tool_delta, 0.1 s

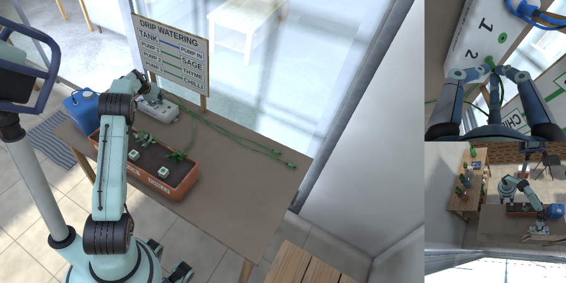R -266 969 1083, 26 83 49, 40 -56 73, 9, tips 0 -19 146, 9 3 147, -9 3 147. Base. Camera 1855, 0 77 64, 100 0 0

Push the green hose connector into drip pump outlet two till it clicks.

R500498503500500500498t500500500i485497492m517497491 B500500500
